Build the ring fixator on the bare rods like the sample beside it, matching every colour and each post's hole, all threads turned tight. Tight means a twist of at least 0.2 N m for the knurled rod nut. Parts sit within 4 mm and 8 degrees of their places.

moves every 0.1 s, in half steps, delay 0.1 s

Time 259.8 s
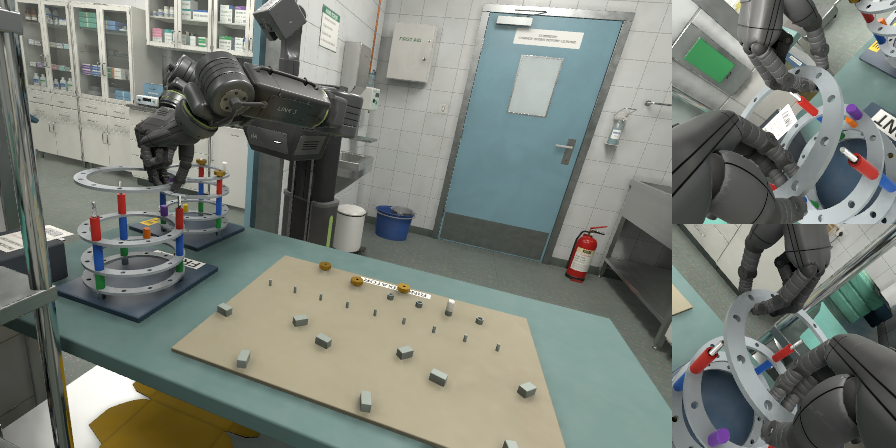C519 R422547434493600496481494402013t511527604i519551605m505553605r491536547l482535542e401509529 L437546408492600496594506465013t512473604i520448605m505447605r492464547l482465542e505511458

hold
hold
hold
R499498506
hold
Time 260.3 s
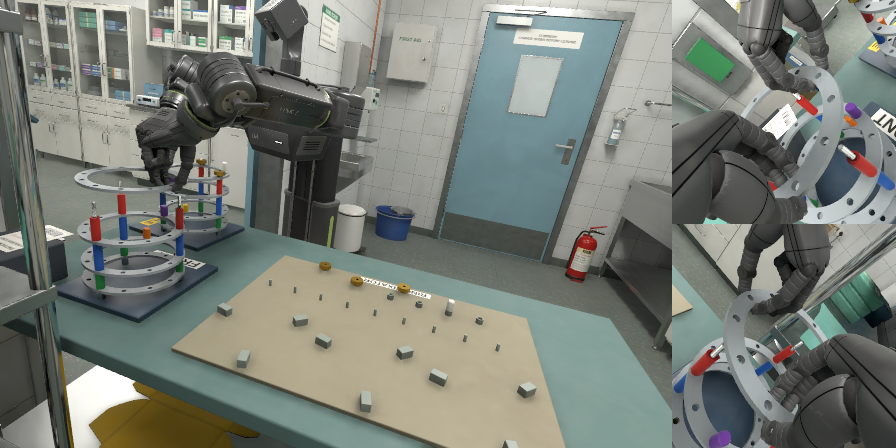C519 R422547434493600496481494402013t511527604i519551605m505553605r491536547l482535542e401509529 L437547408492600496594506465013t512473604i520448605m505447605r492464547l482465542e505511458

hold
hold
hold
R496502507 L496502507
R496508509 L496506507
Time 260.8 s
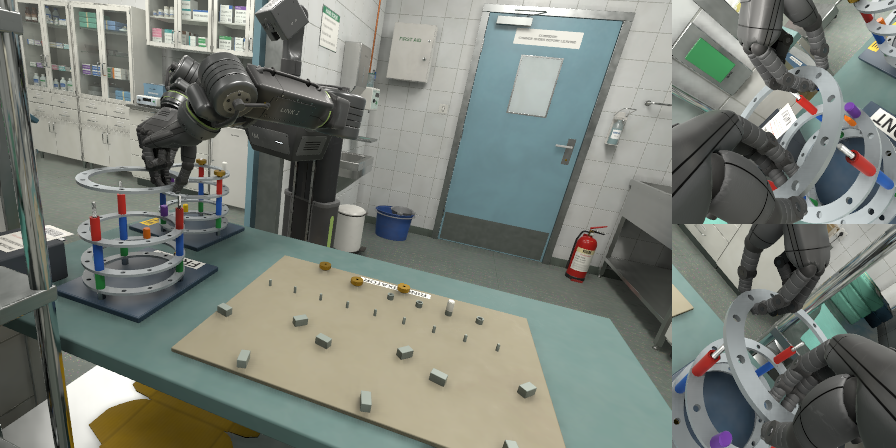C519 R423547434493600496481494402013t511527604i519551605m505553605r491536547l482535542e401509529 L437547408492600496594506465013t512473604i520448605m505447605r492464547l482465542e505511458

R491516510 L491514510
R487520511 L489520512
R487520511 L487520513
R487516511 L489516512
L494508509
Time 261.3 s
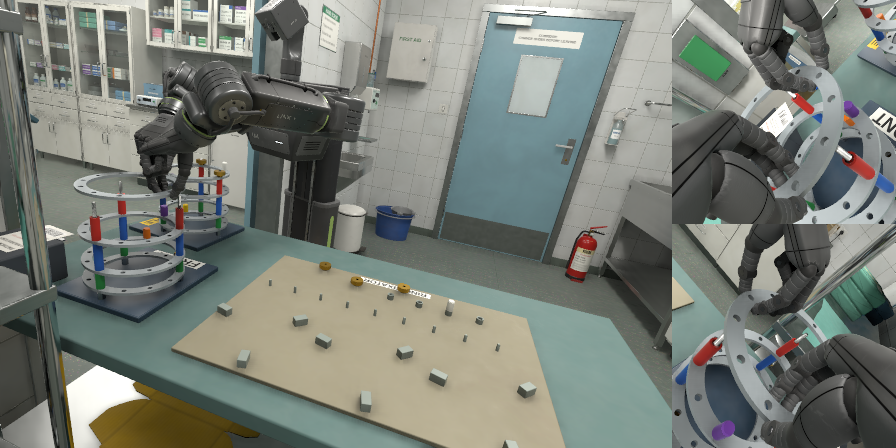C519 R421551435493600496481494402013t511527604i519551605m505553605r491536547l482535542e397511530 L435550409492600496594506465013t512473604i520448605m505447605r492464547l482465542e505513458

R496504507
hold
hold
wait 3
L499498506t503486496m499507497
R497498505
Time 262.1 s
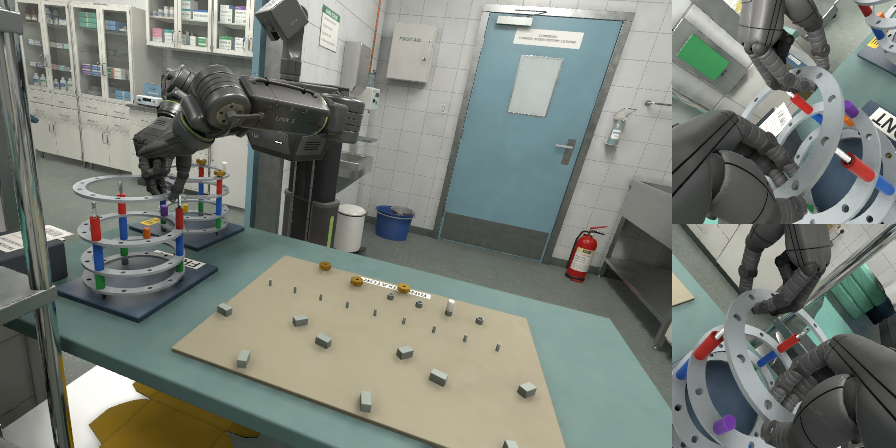C519 R420551435493600496481494402013t512527604i519551605m505553605r491536547l482535542e397511530 L435551409492600496594506465013t512473604i520448605m505447605r492464547l482465542e505513458

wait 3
R501498504
Rt506515495m500491496
R501500504498502500500 L501500502
R503504503 L501504502498502500500
R503510503 L501510502
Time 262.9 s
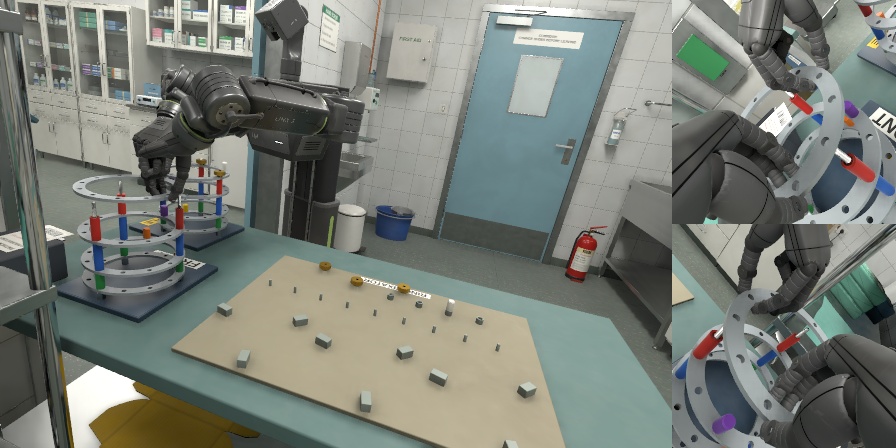C519 R420552435493600495481494402013t512527604i519551605m506553605r491536547l482535542e396512530 L435551409492600496594506465013t512473604i520448605m505447605r492464547l482465542e505514458

R503516503 L501516502
R501518502500502500500 L501518504
R501518504 L501516504
R499512504 L501512504t501485496i499508498
Rt504515496i500494499
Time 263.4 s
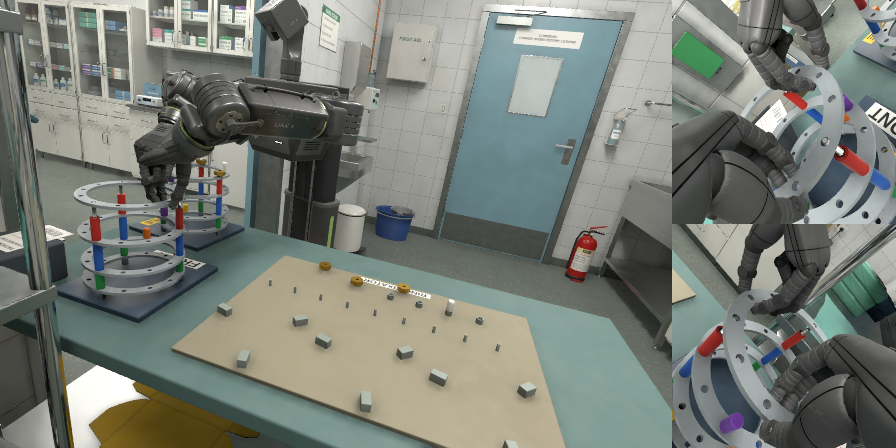C519 R421555435493600496480494402013t513527604i519551605m506553605r491536547l482535542e397514530 L435555409492600495593505464013t512473604i520449605m505447605r492464547l482465542e505515458

R499502504
hold
hold
hold
R499504504500500498500 L501504504502500499500
R499510504 L501510504503500497500
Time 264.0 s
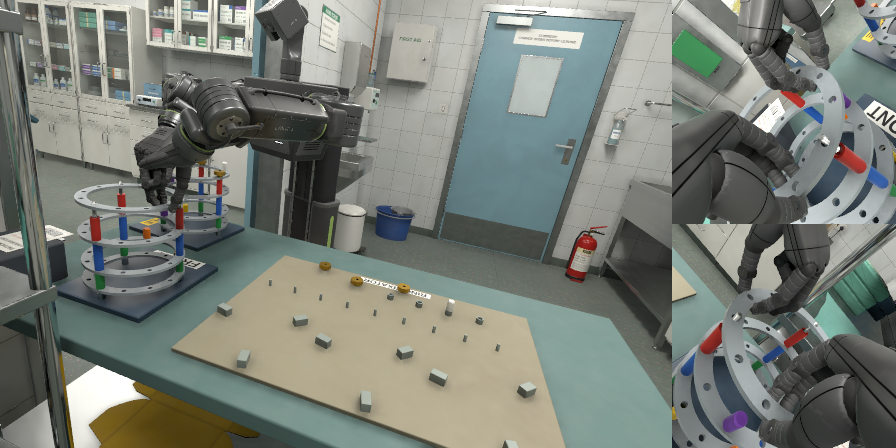C519 R420556435493600496480494402013t513527605i520551606m506553605r491536547l482535542e397514530 L435556409492600495593505464013t512473605i520448606m505447605r492464547l482465542e505516458

R499516504 L499516504
R499516504500500498500 L499516504
R499512504
Rt503512496i499496498m499493497 L501504506t502489497i499507498m500505498
Rt501504499i500499499m500498499 Lt501496499i500502499m500502499
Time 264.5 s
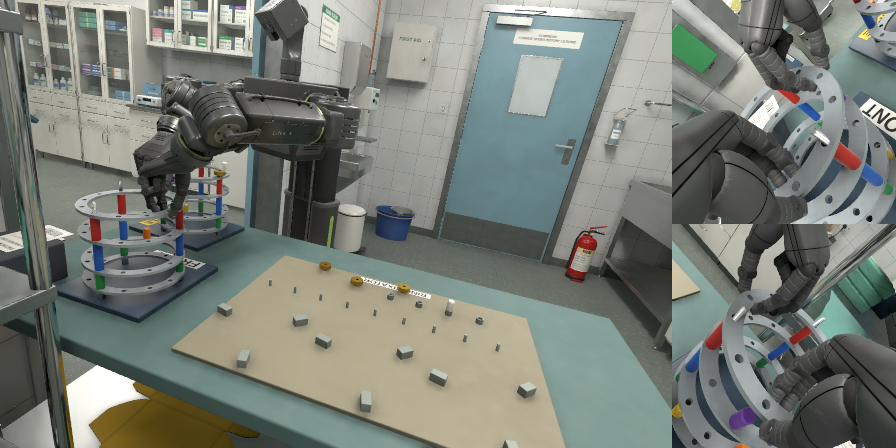C519 R420559435494600496480495402013t512527605i520551605m506553605r491536547l482535542e397516530 L435559409494600497593504465013t512473605i520448606m505447605r492464547l482465542e504517458

Rt500499500i500501500m500501500 Lt500501500i500499500m500499500
Rt500499500i500501500m500502500 Lt500501500i500499500m500499500
Rt501499500i500502500m500502500 Lt500502500i500498500m500498500
Rt501498500i500503500m500502500 Lt500502500i500497500m500497500
Rt501494500i500506500m500505500r500499501l500499501 Lt500506500i500494500m500494500r500501501l500501501
Ri500506500m500505500l501498502 Lt501506500i500494500r500502503
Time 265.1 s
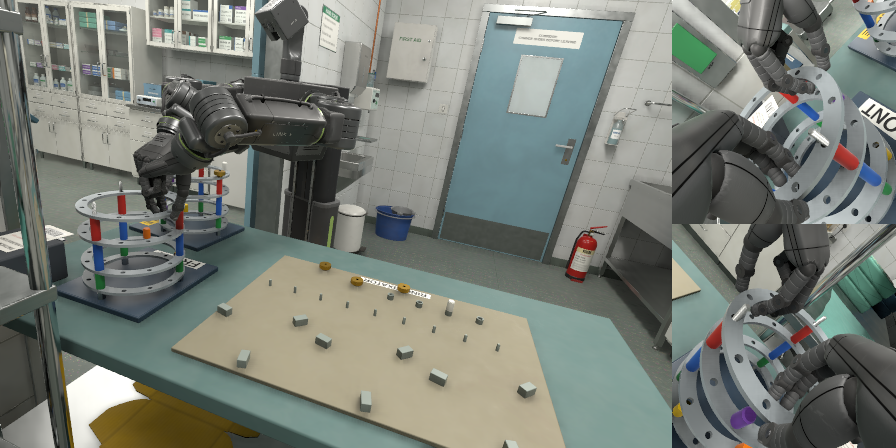C519 R420559435494600496480495402018t512524605i520554605m506555605r491536547l482535542e397516530 L435559409494600497593504465019t512476605i520446606m505444605r492464547l482465542e504517458

Rm500503500r500500504l500499503 Lt501504499m500498500r500501505l500502504
Rr500499504l501498504 Ll500501503
Rr500499506l500499505 Lr500500502l501501505
Li500501499r500500502
Rm499500500r500500503 Ll501500503
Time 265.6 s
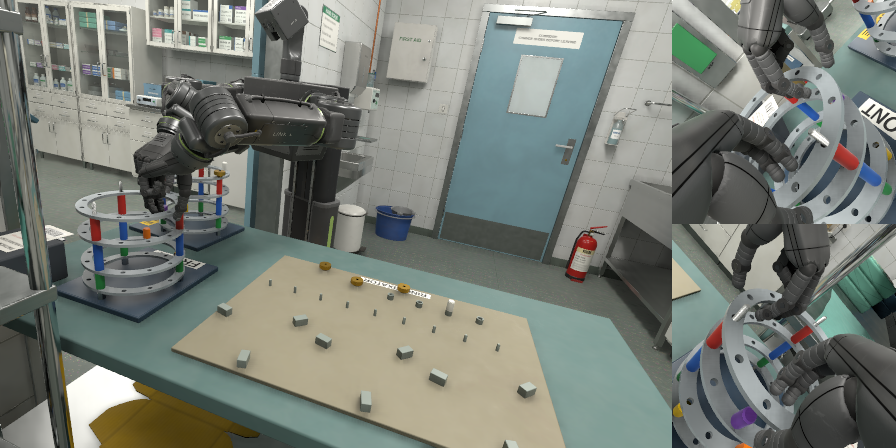C519 R420559435494600496480495402028t513519605i520560605m506560605r492534553l482533548e397516530 L435559409494600497593504464029t512481604i520440606m505440605r492466552l482467548e504517458

Rl501500501 Lr500500502
Rr500500501 Lr500500502l500500501
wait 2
R492486506i500501500m500501500 L501484504t500505500i500494500m500495500
R481470510 L504468507
R462446524500496500500 L523446518r500501501
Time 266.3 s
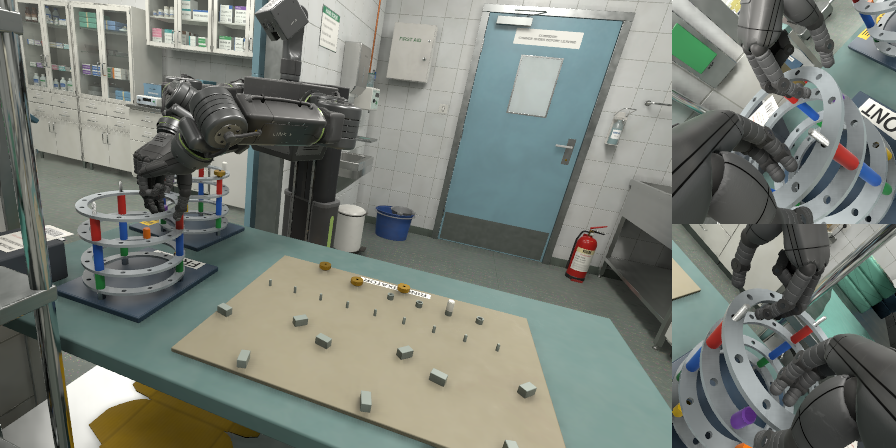C519 R420558435494600496480495402029t513519605i520560605m505560605r492534555l482533550e396515530 L435558409494600497593505464034t512484604i520438605m505437605r492466555l482467550e504516458

R445428541500490498500e432464529 L546436531500498500500
R432426564503480497500e402462549 L575452550500494498500
R424434587505472497500 L596480563500492498500e624492525
R421442603505464495500 L609510570503492497500e635504539
R421448609505462495500 L614530574503492497500e631512547
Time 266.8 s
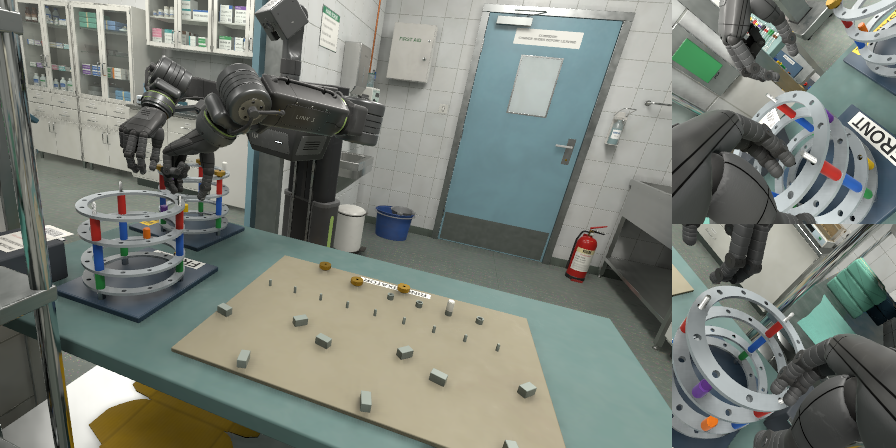C519 R408546445496600497491496400030t513518605i520561605m505561605r492534555l482533550e377509540 L447550416495600496594504467039t512486604i520435605m505435605r492467556l482467550e524513462

R421452609505462495500 L612544573505492497500e621516555
R427458604505462495500 L610554573503492497500e615516562
R441466587505468495500 L609560570503492497500
R456478564505476497500 L609562570503494497500
R474488539 L609564568502494499500
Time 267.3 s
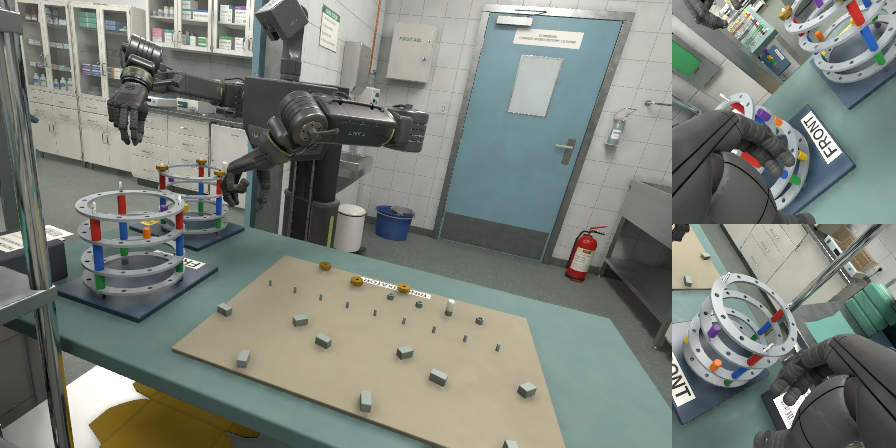C519 R394538464499600499515499401030t513518605i520561605m505561605r492534555l482533550e360508556 L469559430497600497596502473039t512486604i520435605m505435605r492467556l482467550e548516475

L609564568504492499500
L609564568505492497500
L607562568503492497500
L605562569503492497500e563498584
L602562567503492497500e555498582
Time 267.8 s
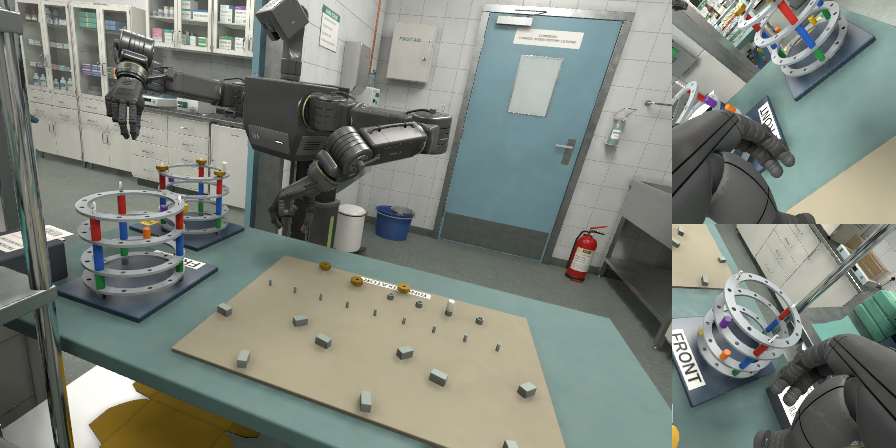C519 R392537468500600500519500402030t513518605i520561605m505561605r492534555l482533550e358509558 L491572443498600499598501478039t512486604i520435605m505435605r492467556l482467550e564516492

L591568560e542500567
L573570548502496499500
L548566532
L525556518500498498500
L510536509
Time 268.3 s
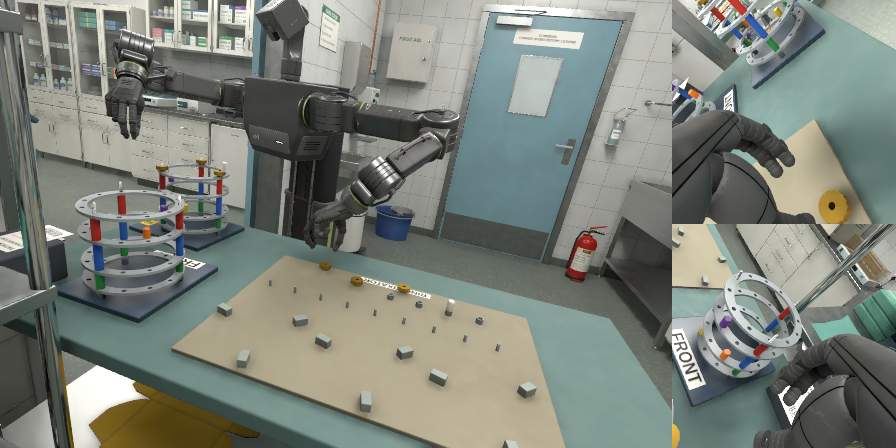C519 R392537468500600500519500402030t513518605i520561605m505561605r492534555l482533550e358509558 L506585452499600500598501481039t512486604i520435605m505435605r492467556l482467550e570516501

hold
hold
hold
hold
hold
hold
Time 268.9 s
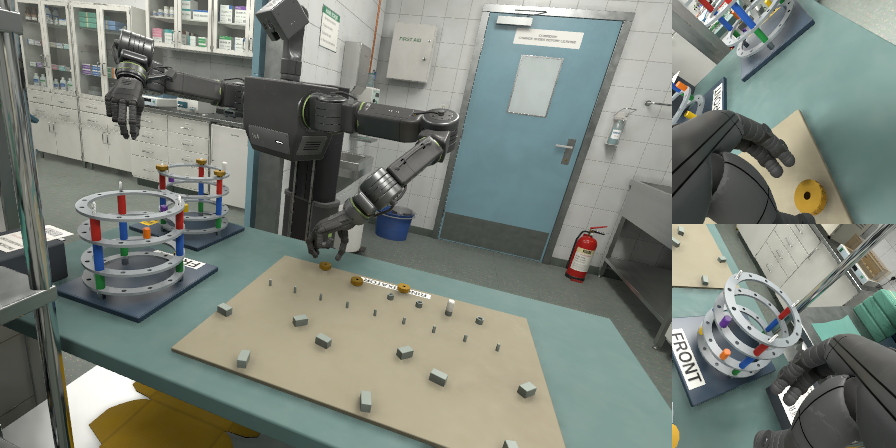C519 R392537468500600500519500402030t513518605i520561605m505561605r492534555l482533550e358509558 L508590453500600500598500482039t512486604i520435605m505435605r492467556l482467550e570516501

hold
R501500502 L498498501
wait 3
L500510500
L502520500
L502528500
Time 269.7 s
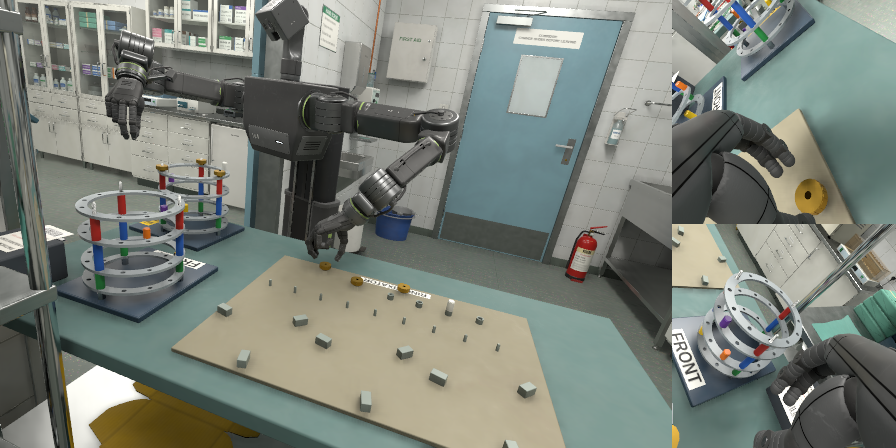C519 R392537468500600500519500402030t513518605i520561605m505561605r492534555l482533550e358509558 L507591453500600500598500482039t512486604i520435605m505435605r492467556l482467550e569516500

L500528502
L500524502
L500516502
hold
hold
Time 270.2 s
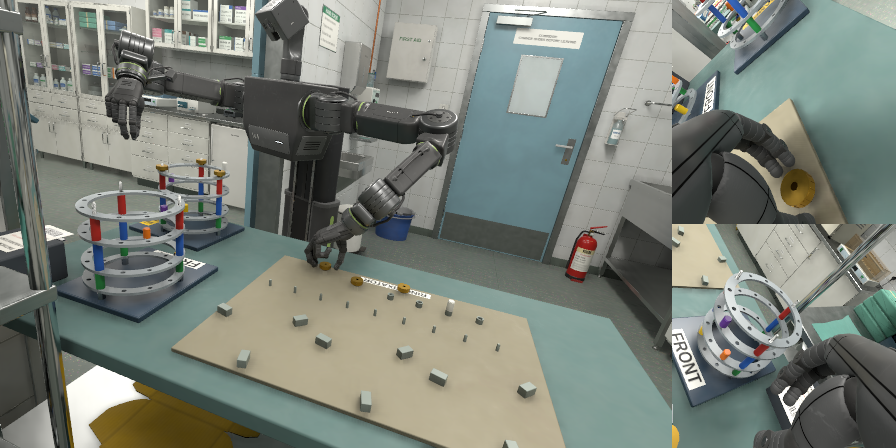C519 R392537467500600500519500402030t513518605i520561605m505561605r492534555l482533550e358509558 L508596453500600500598500482039t512486604i520435605m505435605r492467556l482467550e568517498

L499500504
Lt500497500i500502500m500502500
Lt500492500i500508500m500508500
L500500502t500488500i500511500m500512500
Lt500497500i500503500m500503500
Lt501496499i500501500m500501499r500500499l500500499
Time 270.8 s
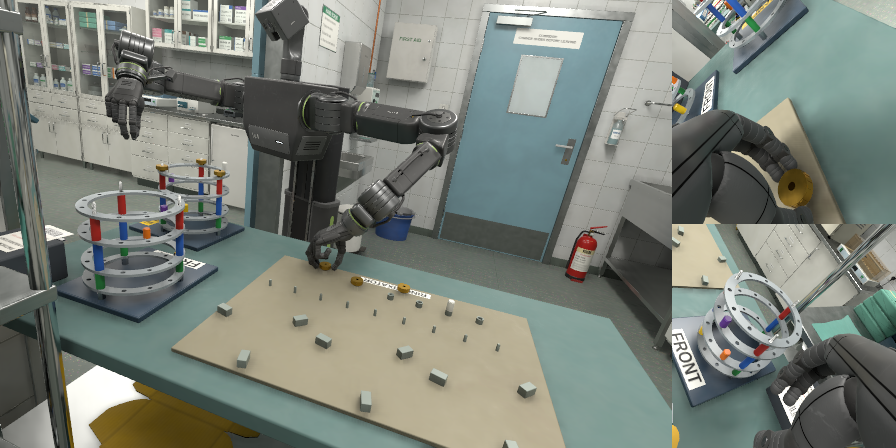C519 R392537467500600500519500402030t513518605i520561605m505561605r492534555l482533550e358509558 L507596453500600500598500482025t512479604i520442605m505442605r492467556l482467550e568517498

Lt501492498i499502499m500501498r500500497l500500498
Lt501490498i499504499m500503499
Lm500503499r500500497l501500498
Lt501491498i500506499m500505499l501499498
Lr500500498
